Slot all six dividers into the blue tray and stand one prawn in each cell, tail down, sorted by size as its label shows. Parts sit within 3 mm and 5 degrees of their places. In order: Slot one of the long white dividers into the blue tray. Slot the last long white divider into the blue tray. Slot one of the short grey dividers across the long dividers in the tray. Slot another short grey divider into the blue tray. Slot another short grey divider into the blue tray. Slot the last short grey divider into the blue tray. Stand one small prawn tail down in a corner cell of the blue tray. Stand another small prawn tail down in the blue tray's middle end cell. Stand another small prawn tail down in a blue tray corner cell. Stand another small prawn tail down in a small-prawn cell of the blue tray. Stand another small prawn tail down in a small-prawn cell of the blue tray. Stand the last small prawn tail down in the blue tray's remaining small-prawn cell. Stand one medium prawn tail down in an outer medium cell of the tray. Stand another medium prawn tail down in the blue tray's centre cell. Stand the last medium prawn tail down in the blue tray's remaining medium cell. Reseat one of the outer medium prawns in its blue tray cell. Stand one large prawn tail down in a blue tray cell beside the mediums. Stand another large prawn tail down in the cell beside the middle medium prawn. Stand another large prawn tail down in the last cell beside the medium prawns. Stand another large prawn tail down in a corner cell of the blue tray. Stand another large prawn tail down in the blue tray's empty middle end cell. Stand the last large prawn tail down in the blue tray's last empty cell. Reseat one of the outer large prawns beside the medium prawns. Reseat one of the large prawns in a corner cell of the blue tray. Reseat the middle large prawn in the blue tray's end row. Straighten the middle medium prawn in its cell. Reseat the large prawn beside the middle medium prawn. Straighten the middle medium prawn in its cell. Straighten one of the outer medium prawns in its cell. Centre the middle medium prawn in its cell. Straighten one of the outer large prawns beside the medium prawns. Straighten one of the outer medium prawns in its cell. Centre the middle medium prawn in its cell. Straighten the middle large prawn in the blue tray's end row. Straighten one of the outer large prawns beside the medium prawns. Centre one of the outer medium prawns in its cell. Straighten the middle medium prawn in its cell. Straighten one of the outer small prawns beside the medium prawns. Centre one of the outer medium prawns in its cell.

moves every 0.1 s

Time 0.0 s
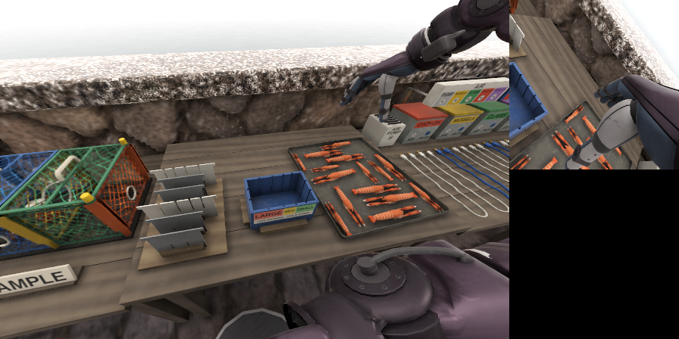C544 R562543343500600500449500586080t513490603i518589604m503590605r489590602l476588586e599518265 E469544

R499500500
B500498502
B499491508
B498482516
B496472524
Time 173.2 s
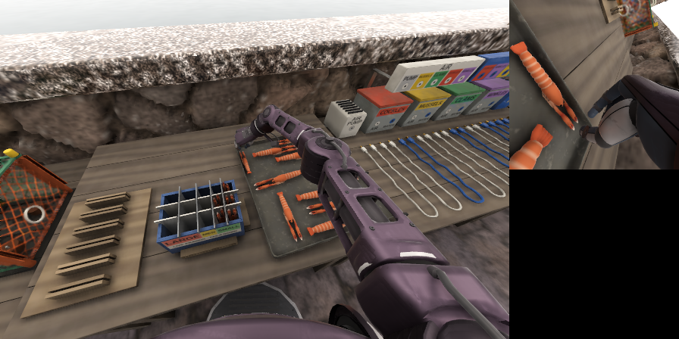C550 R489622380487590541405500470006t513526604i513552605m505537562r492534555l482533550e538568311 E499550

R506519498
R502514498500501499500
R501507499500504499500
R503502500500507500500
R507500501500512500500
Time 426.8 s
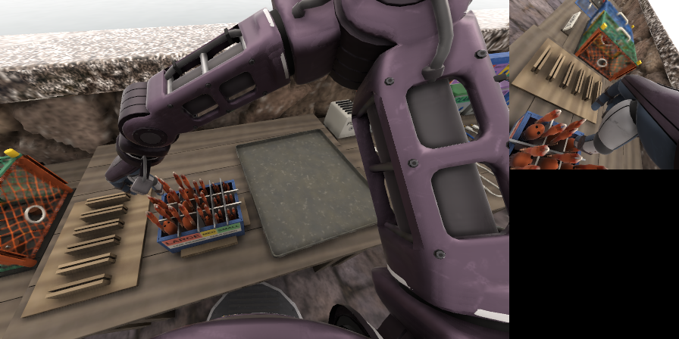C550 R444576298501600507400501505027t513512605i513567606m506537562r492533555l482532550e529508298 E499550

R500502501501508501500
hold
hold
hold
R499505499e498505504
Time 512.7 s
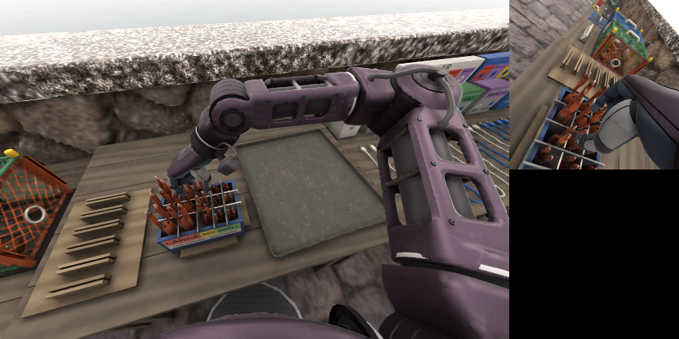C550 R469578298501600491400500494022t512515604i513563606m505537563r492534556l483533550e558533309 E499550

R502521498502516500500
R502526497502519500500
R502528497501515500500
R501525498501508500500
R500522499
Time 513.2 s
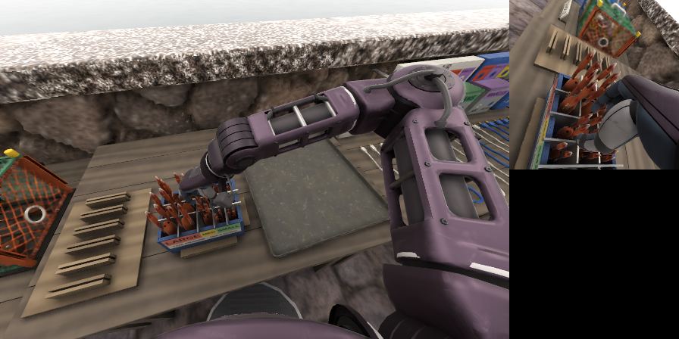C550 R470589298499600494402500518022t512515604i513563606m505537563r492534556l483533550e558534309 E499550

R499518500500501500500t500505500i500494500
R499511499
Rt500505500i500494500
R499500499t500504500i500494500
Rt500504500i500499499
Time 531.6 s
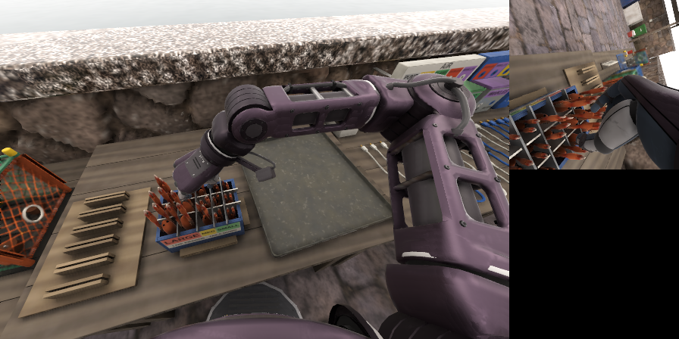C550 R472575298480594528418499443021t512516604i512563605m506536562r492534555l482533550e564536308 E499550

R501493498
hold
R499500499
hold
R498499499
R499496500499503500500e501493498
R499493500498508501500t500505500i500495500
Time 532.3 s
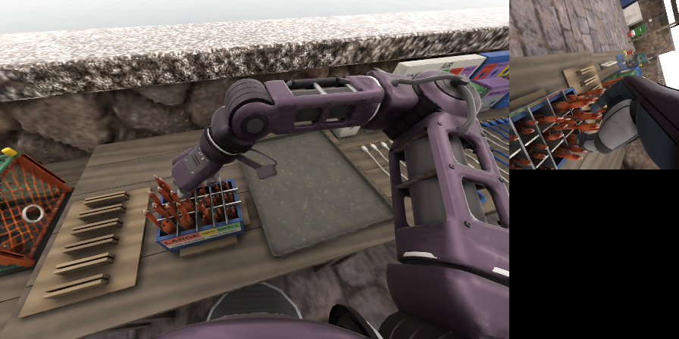C550 R472573298480594528417499444021t512516604i512563605m506536562r492534555l482533550e564534307 E499550

R499494501496516502500
R498497501495524503500i500496500
R498500502494529504500t501504499i501495499
R498502502493532505500t500501500i500499500
R499503502492533505500t500503499i500496499
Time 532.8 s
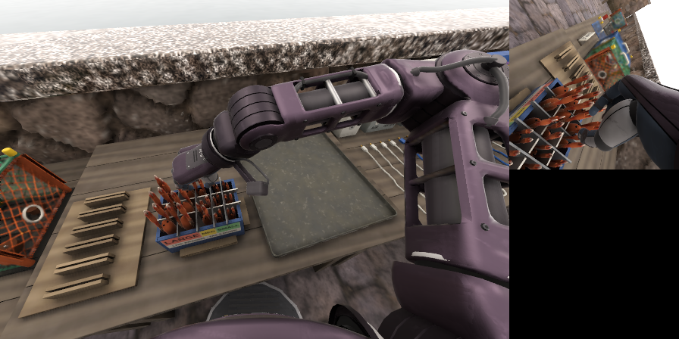C550 R472572299486595526402491482012t513522604i513556605m506536562r492534555l482533550e566528305 E499550

R499504502492534505500t500502500m500500498r500500498l500500498
R498504502492534505500t500499500i500501500m500500501r500500501l500500501
R498504502492534505500t500498501r500500501l500500501
R498504503492533505500
R498504503492533504500e479496504
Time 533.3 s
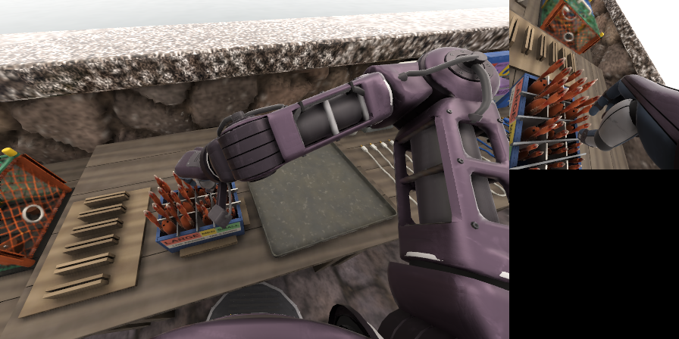C550 R472574300491598520409484539013t513521604i513557605m506536563r492534556l482533550e561528307 E499550

R498503502493531504500e477485500
R499503501494528504500e478475495
R499502501496521503500e483473492
R499502501497514502500e488478492
R499501500498508501500
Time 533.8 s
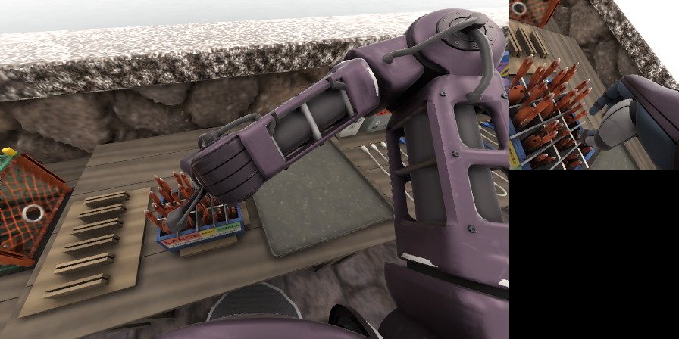C550 R472576301492599514434484573013t513521605i513557605m506536563r492534556l482533550e552519305 E499550

R499500500499503500500
hold
hold
R500500499
R499504499e498497499
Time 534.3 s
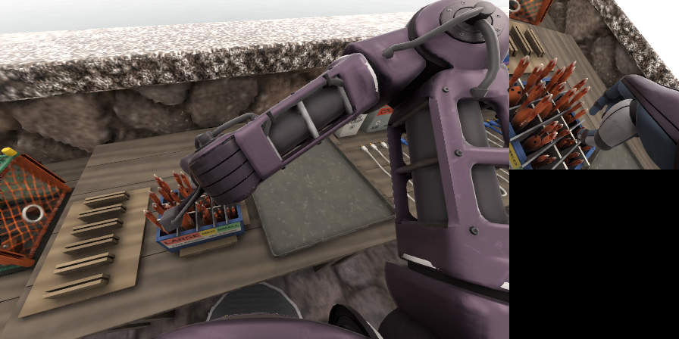C550 R472576302492599513436485575013t513521605i513557605m506536563r492534556l482533550e551518304 E499550

R498510500e495495498
R497518501e492500501
R497526503e492511507
R497529503
R498527503
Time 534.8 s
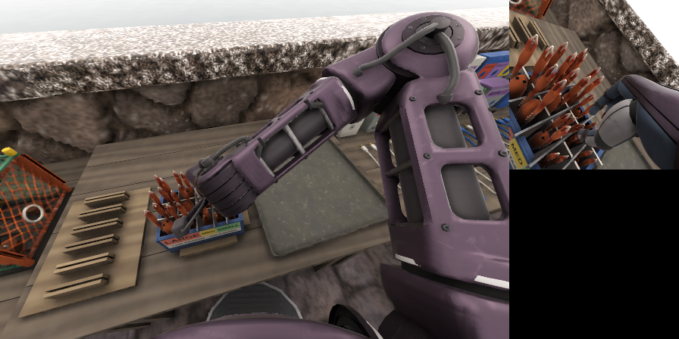C550 R471587303493599513436485575013t513521605i513557605m506536563r492534556l482533550e547520306 E499550

R498521502
R498517502
R498512501
hold
hold
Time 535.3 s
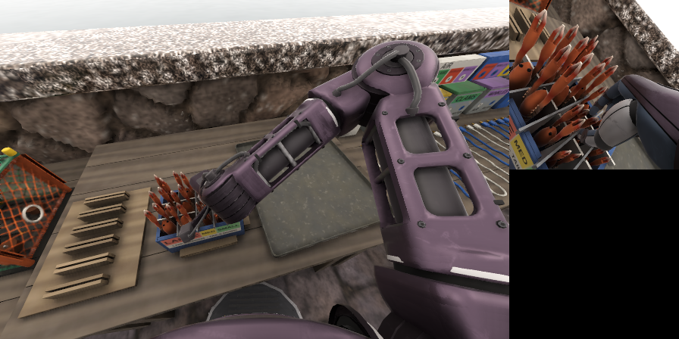C550 R471593304493599513436485575013t513521605i513557605m506536563r492534556l482533550e545527309 E499550

hold
Rt500506500i500497500
hold
Rt500505500i500496500
Rt500505500i500496500
Rt500504500i500496500
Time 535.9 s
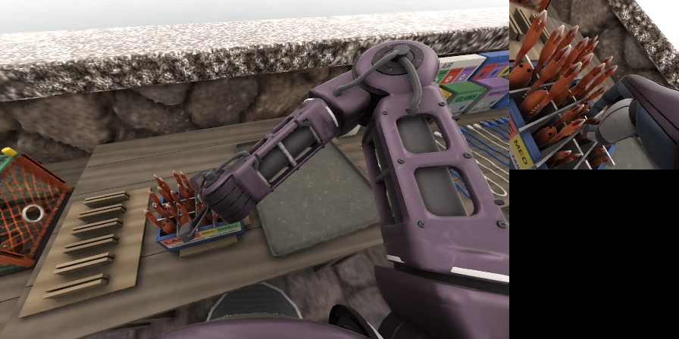C550 R471593304493599513436485575003t513528605i513552605m506536563r492534556l482533550e545527309 E499550

Rt500505500i500496500
Rt500505500i501496500
Rt500505500i501496500
Rt500503499i500498499m500500499
Rt500505498i500495498m500500498r500500498l500500498
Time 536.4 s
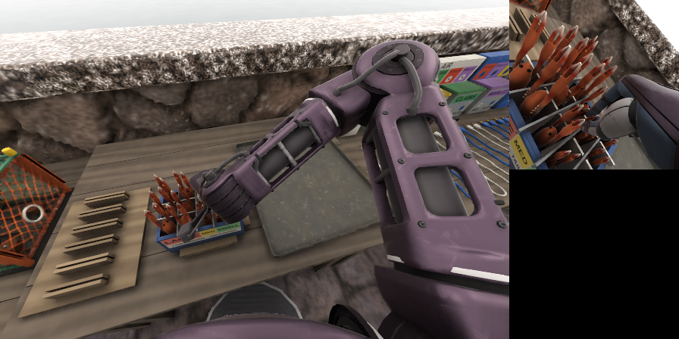C550 R471593304492599513436485575000t513532605i513550605m506536562r492534556l482533550e545527309 E499550

Rm500500497
Rt501506498i501494499r500500497l501500498
Rm500500497l501500498
hold
Rr500501498
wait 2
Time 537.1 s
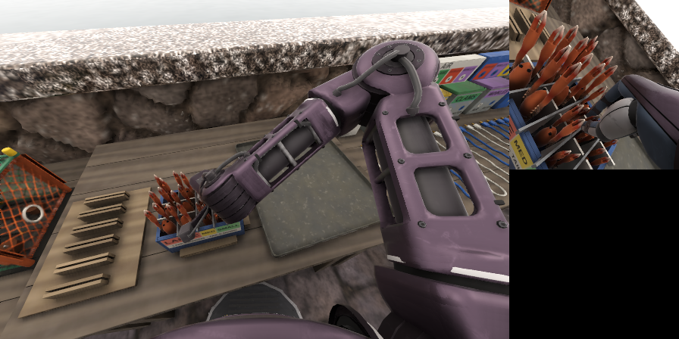C550 R471593304492599513436485575000t513532605i513549606m506536558r492535551l482533547e545527309 E499550

R499498500499501500500m500501499l500501499
R498497501498503499500
R498496501498504499500
R497497501497506499500e493490497
R497498502497507498500e489486495
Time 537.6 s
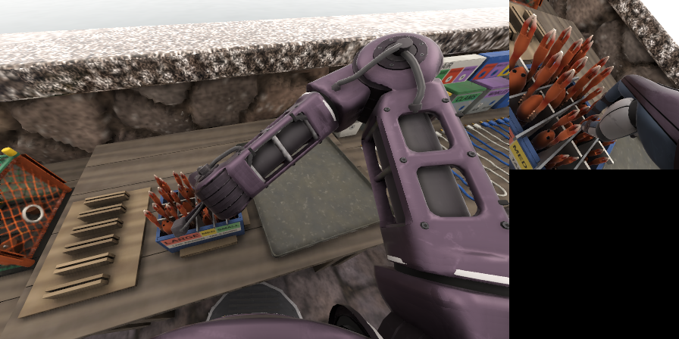C550 R470592304494599510441489580000t513532605i513549606m506537557r492535551l482534546e544525308 E499550

R496499503496508498500e487485494
R495499503496509498500e488488495
R496499503496509498500
R496499503496508498500
R497499503496507499500
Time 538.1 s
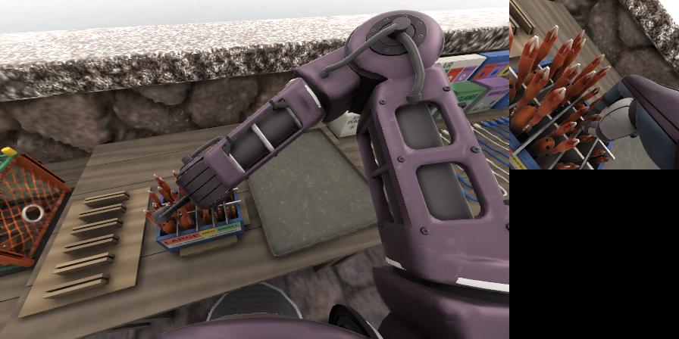C550 R468591306499600503453497588000t513532605i513549606m506537557r492535551l482534546e539520306 E499550

R497499502497507499500
R498499501498505499500e494495498
R498499500498503499500
R499500500499502499500e496494497
Re498496498
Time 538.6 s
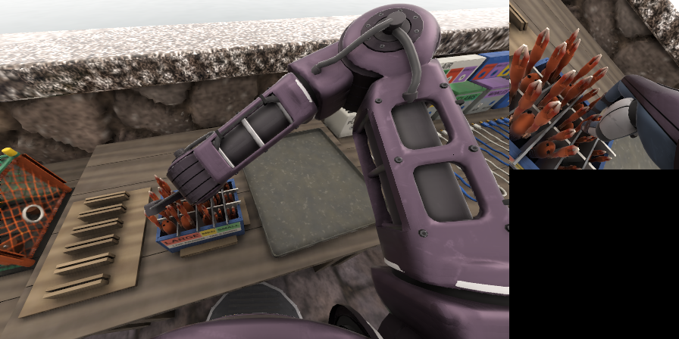C550 R468591307500600500459500591000t513532605i513549606m506537557r492535551l482534546e536519306 E499550

hold
hold
R498499499
R497499499
R496500499
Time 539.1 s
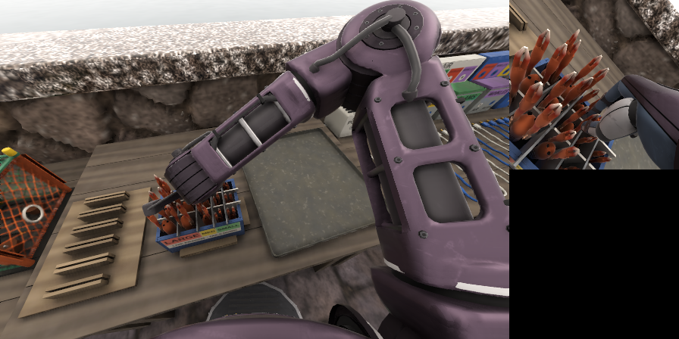C550 R467591306500600500459500591000t513532605i513549606m506537557r492535551l482534546e536518305 E499550

R496500499
R496500499
R496500499
R497501499
R498503499
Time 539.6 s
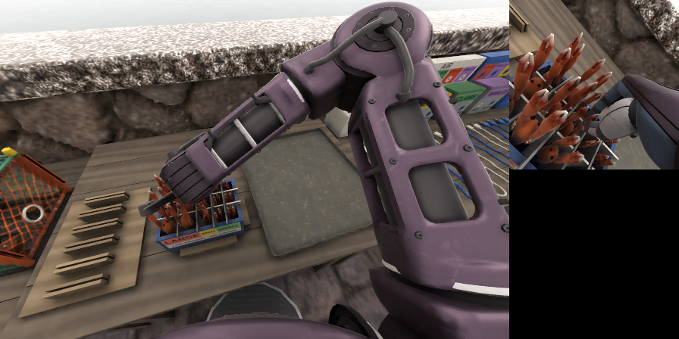C550 R466592306500600500459500591000t513532605i513549606m506537557r492535551l482534546e534519305 E499550

R499504500
R500504500
hold
R500502499
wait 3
R500503499
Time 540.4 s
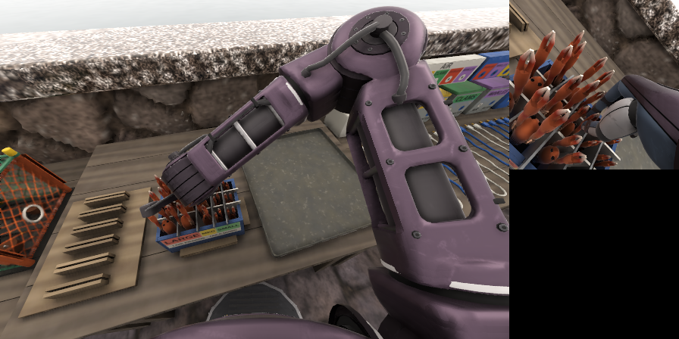C550 R466593307500600500459500591000t513533604i513549606m506537557r492535551l482534546e534519306 E499550

hold
hold
hold
R499500499
R499499499
R499498499
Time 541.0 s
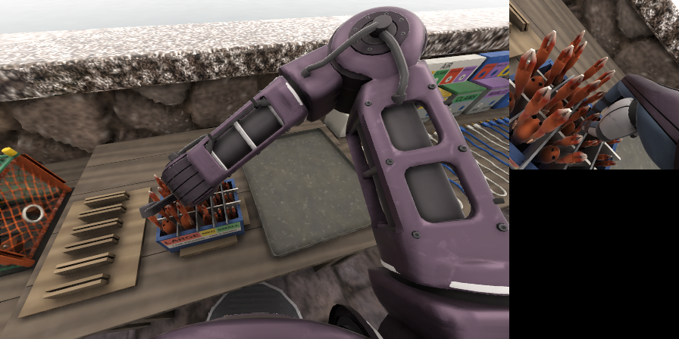C550 R466593306500600500459500591000t513532604i513549606m506537557r492535551l482534546e534519306 E499550

R499498499
R499498499
R498499499
R498499499
R498500499
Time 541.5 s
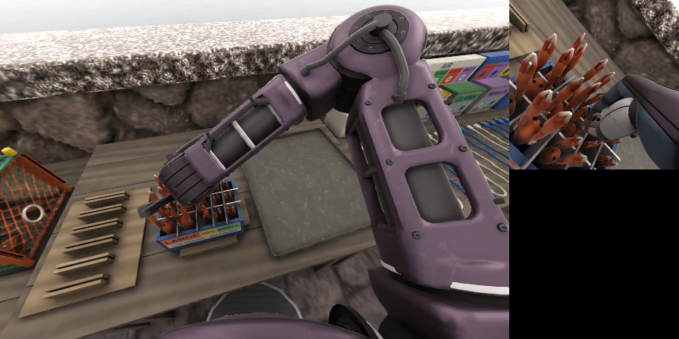C550 R465592306500600500459500591000t513532604i513549606m506537557r492535551l482534546e533519306 E499550

hold
R499501499
R499503499
R499504499
R499503499
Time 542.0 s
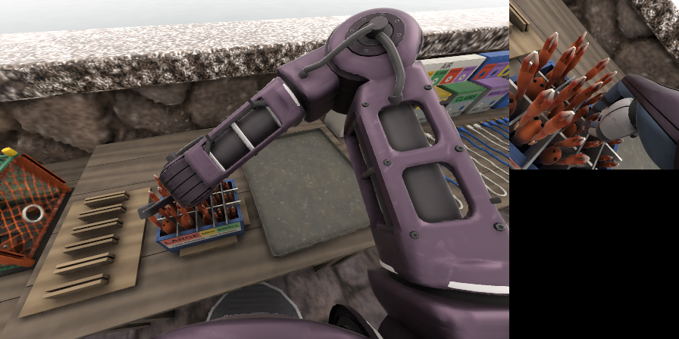C550 R465593306500600500459500591000t513533604i513549606m506537557r492535551l482534546e533520306 E499550

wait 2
R499501499
R499499499
R498498499
R497498499
R497498499
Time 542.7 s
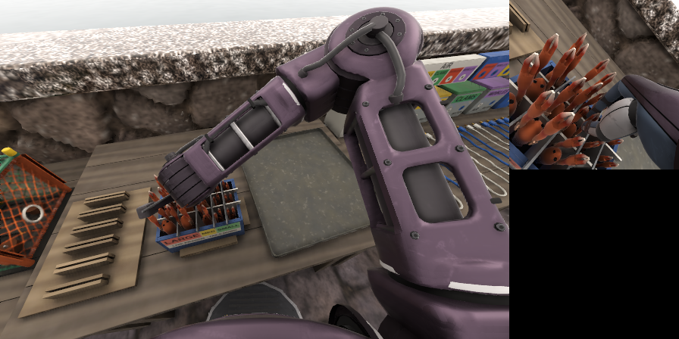C550 R465592306500600500459500591000t512532604i513550606m506537557r492535551l482534546e533520306 E499550

R496498498
R496499498
R495500498
hold
R496501499
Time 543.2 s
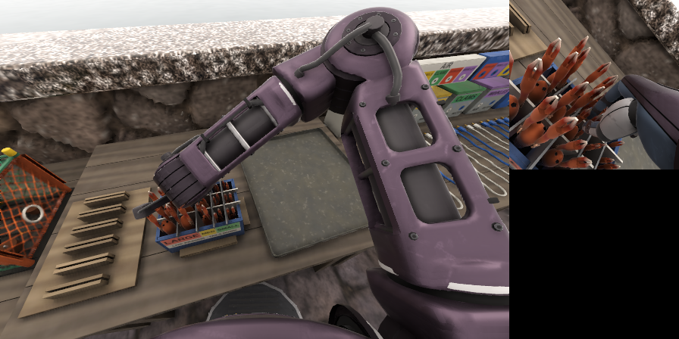C550 R464592306500600500459500591000t512534604i514547605m506537557r492535551l482534546e531520306 E499550

R498503499
R500504499t500503499
R500504499
hold
hold
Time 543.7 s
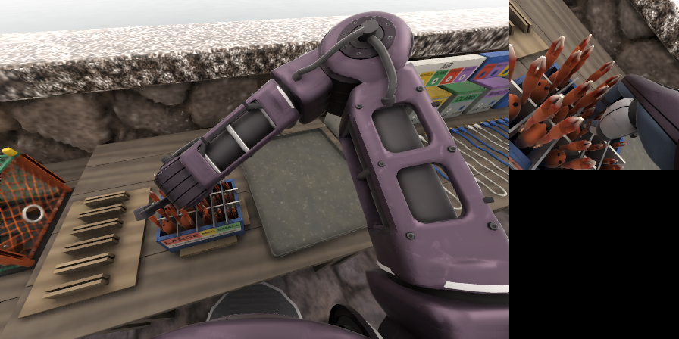C550 R464593306500600500459500591000t512536603i514546605m506537557r492535551l482534546e531520306 E499550

hold
R500500500
R501500500
R502500500
R504500500
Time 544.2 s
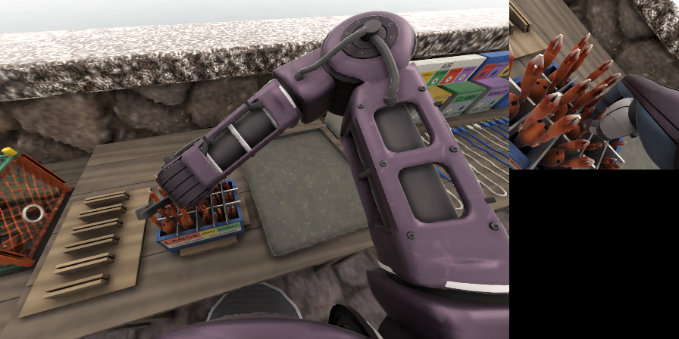C550 R464593306500600500459500591000t512536603i514546605m506537557r492535551l482534546e532520306 E499550

R504500501
R504500501
R504500501
R504500500
R503500500
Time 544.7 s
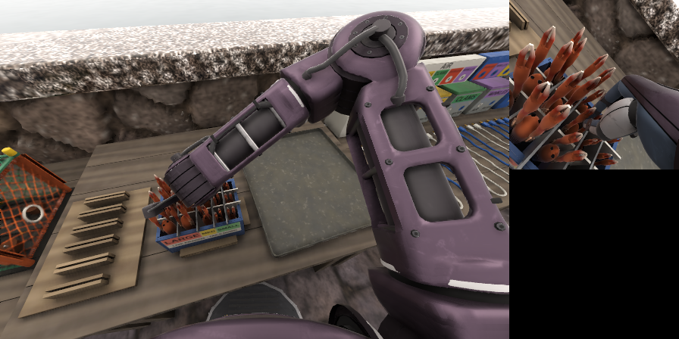C550 R467593306500600500459500591000t512536603i514546605m506537557r492535551l482534546e534520306 E499550

hold
Rt501498501i500501500m500500501r500500501l500500501
Rt500491501i499507500m499500502r500500502l500499502
Rt500486501i499511501r500501503l500499503
Ri499511500m500500502r500500503
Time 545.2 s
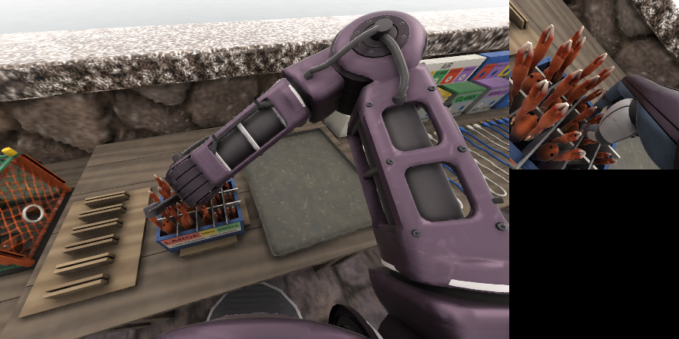C550 R467593307500600500459500591007t513526605i513554605m505537559r492535553l482533549e535520306 E499550

R500501499i499507500m500500503
Ri499502500m500500503l500500501
Rm500500504r500499501
R499500500m500500504e500497499
R499494500m500500504e501493497
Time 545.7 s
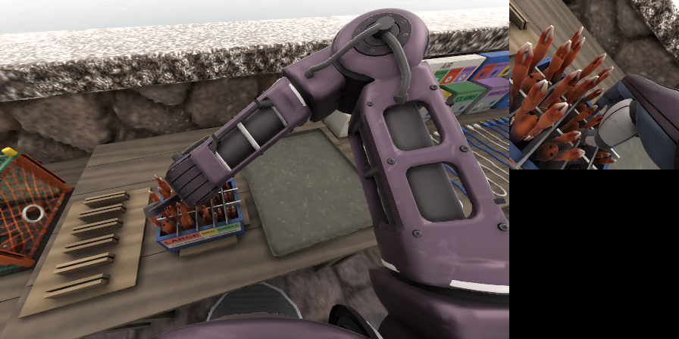C550 R467593307500600500459500591013t513521605i512558605m505537562r492534555l482533550e535520306 E499550

R499487499m500499504e504490496
R500478499m500499501e507486494
R500472499m500500499e509483492
R500464500m500500498e511479489
R499460499e511477486
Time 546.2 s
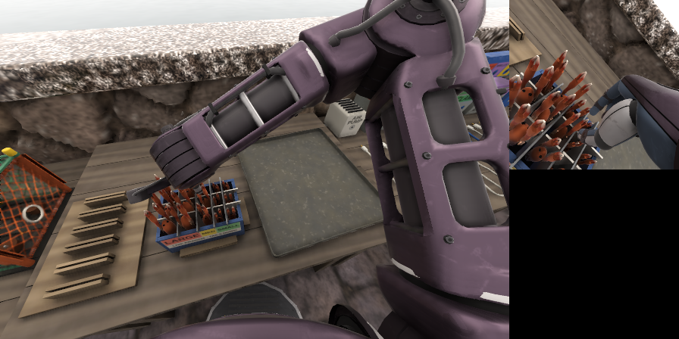C550 R467580307500600500459500591013t513521605i512558605m505536563r492534555l482533550e538513303 E499550

R499465499m500500499e509475484
R499475499e505477484
R499487499e502485489
Re501494496
R499499500
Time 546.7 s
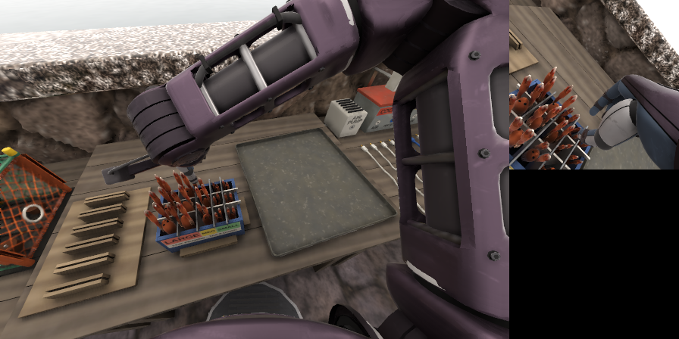C550 R467571307500600500459500591013t513521605i512557605m505536563r492534555l482533550e540504297 E499550

hold
hold
R499507501504500502500t500503499i501497499
R498515503509499504500t500506499i501494499m500500498r500500498l501500499
R497525505514499506500t500502500i500499500m500500499r499500500l501500500
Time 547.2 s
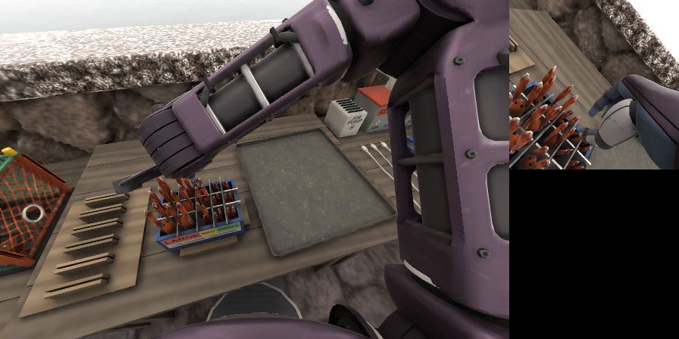C550 R466575308497600508458492591007t513525604i513554605m506536562r492534554l482533549e539505297 E499550

R497530506516498508500t500503500i500498500m500500499r500500499l500500499
R497530504512499507500t500501501i500499501m500500501r500500501l500500501
R498526501506499503500t500503499i500497499m499500500l500501500e486516509
R499521499503500501500t500499500i500501500m500500501l500500501e487509504
R500517498t500499500i500500501e489505502
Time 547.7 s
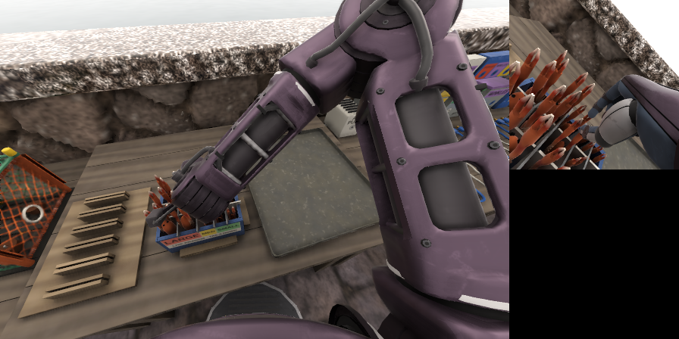C550 R466587310489597522458476588006t513526604i513553605m505536562r492534555l482533550e533512302 E499550

R501514497500500500500i500500501e494508504
R501512497i500499500e497511506
R502507496499500499500e499505503
R502502495498500499500e499496498
R502499494496500498500e501492495
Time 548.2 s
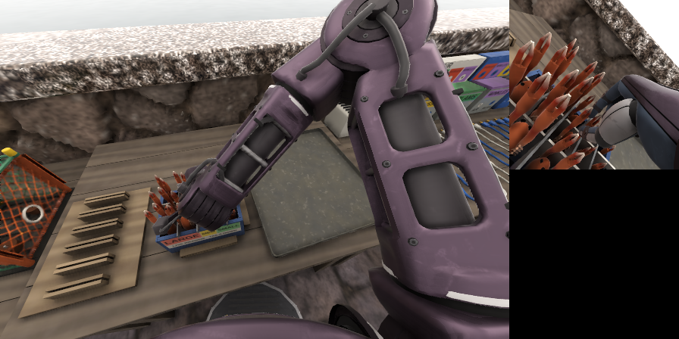C550 R467591308490598520458478588006t513525604i513552605m506536562r492534555l482533550e531515303 E499550

R502498494495500497500
R503497494494500497500
R503497494494500497500
R503498494494500497500
R502499494494500497500
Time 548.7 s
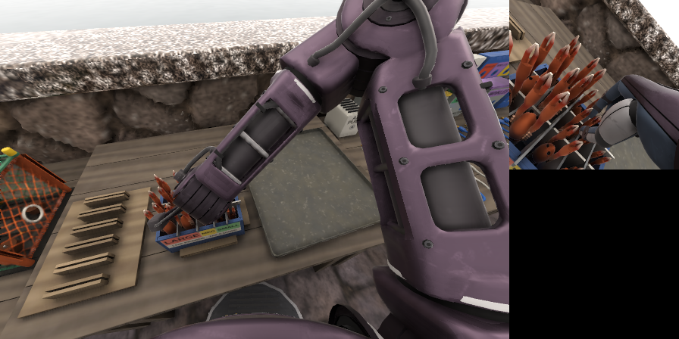C550 R468590305495599510457489590006t513525604i513552605m506536562r492534555l482533550e533512301 E499550

R502499495494500497500
R501498496495500498500
R501492498
R500485500t500496500i499505500
R498480504499503500500
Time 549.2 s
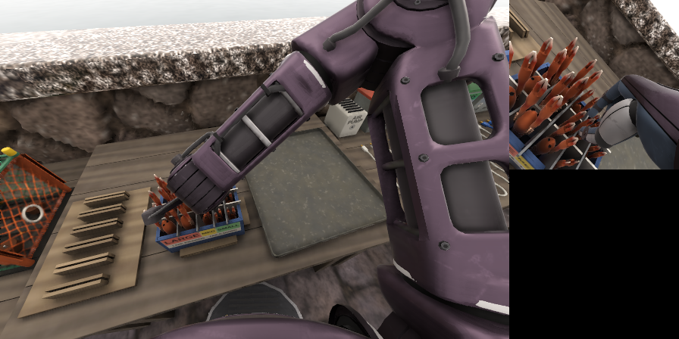C550 R469586304498600505457495590009t513524604i513555605m506536562r492534555l482533550e535509300 E499550

R495478510499507499500
R491480520498512499500e494489492
R488483527497515499500
R488488526497515499500
R491491521498512499500
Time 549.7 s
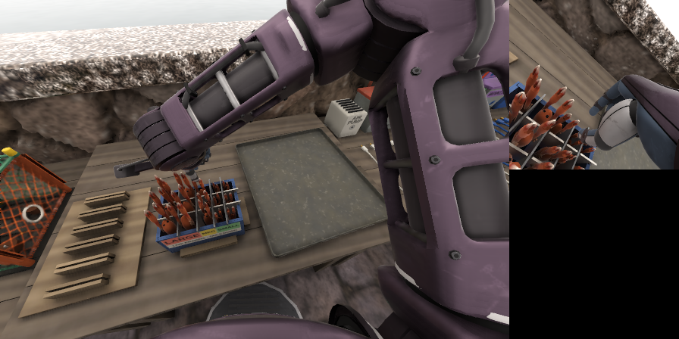C550 R465578314500600500477500597012t512522604i512557605m506536562r492534555l482533550e533506297 E499550

R495494512499507499500
R498497504500503500500
hold
hold
hold
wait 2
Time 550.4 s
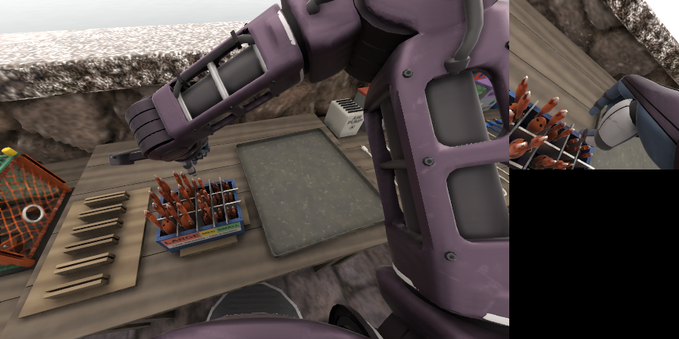C550 R464577317500600500482500598012t512522604i512557605m506536562r492534555l482533550e531506297 E499550

R500500500
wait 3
R499493499500499500500
R498486499500496500500
R495484498500486500500
R493487497500477500500t500494500i500506500
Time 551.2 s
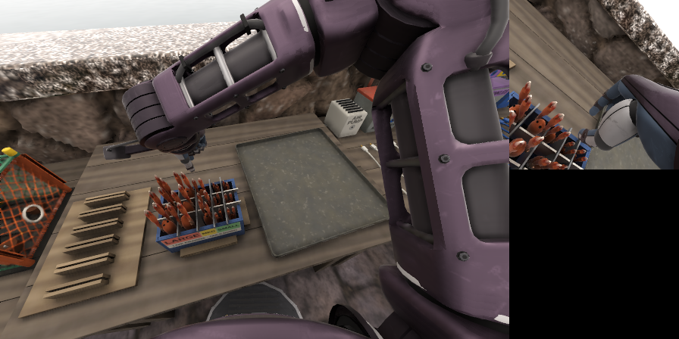C550 R463573316500600500470500595013t512521604i512558605m506536562r492534555l482533550e534505297 E499550

R491491497500470500500t500490500i500509500e519506506
R490494497500467500500t500492500e518509508
R489497497500466500500e516514510
R489498497500466500500e514517511
R489498498500465500500e512520512
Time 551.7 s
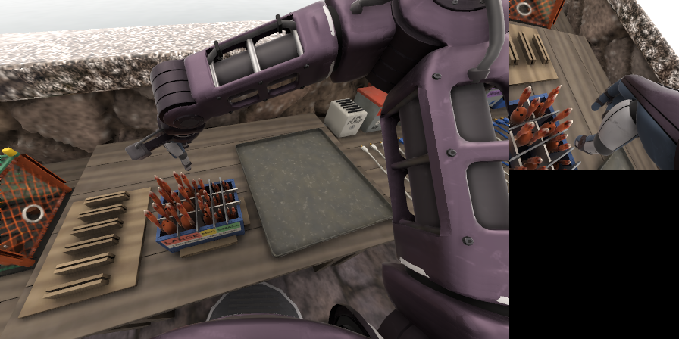C550 R458570315500600500424500564026t512513604i512566605m506536562r492534555l482533550e542510301 E499550

R489498498500466500500e508522512
R490498497500468500500e505523512
R490498497500470500500
R493498497500477500500
R495500498500485500500
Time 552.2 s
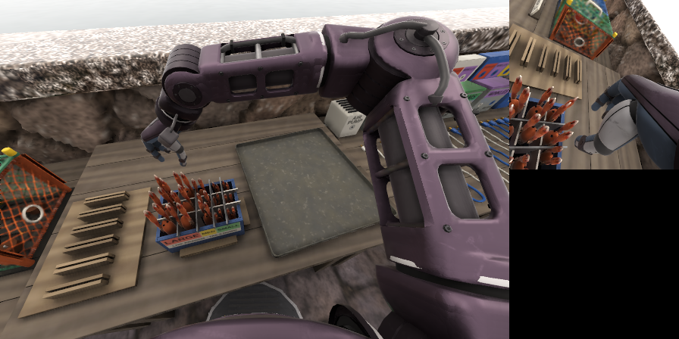C550 R454569314500600500402500522026t512513604i512566605m506536562r492534555l482533550e544521307 E499550

R497500498501493500500
R498500499501497500500
hold
hold
R500500499
R500503499
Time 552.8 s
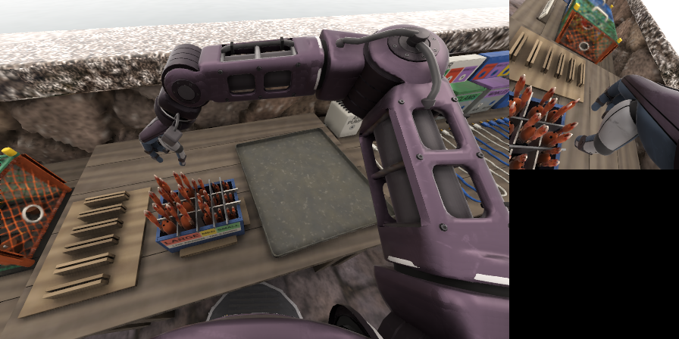C550 R454569314500600500402500517026t512513604i512566605m506536562r492534555l482533550e543523307 E499550

R500508499500501500500
R500515499
R500521499
R500524499
R500523499e499508503
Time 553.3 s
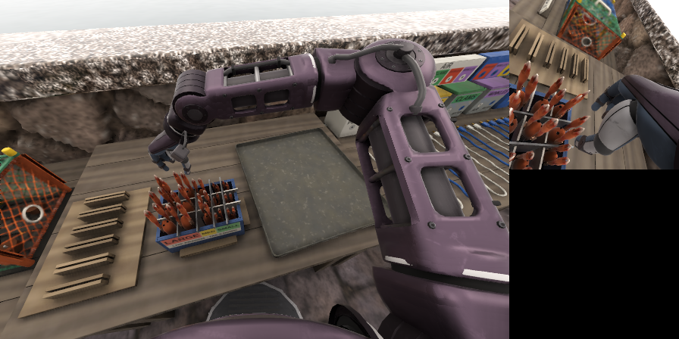C550 R454578314500600500402500518026t512513604i512566605m506536562r492534555l482533550e543527309 E499550

R499519499e498505502
R499516498
R499511498
R500506499
hold
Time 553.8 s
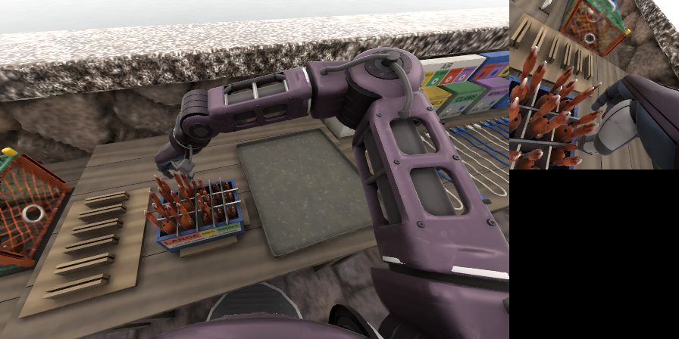C550 R454584314500600500402500518026t512513604i512566605m506536562r492534555l482533550e543529310 E499550

hold
R499499499t500506500i500495500
hold
Rt500505500i500495500
Rt500504500i500494500
Rt500504500i500494500
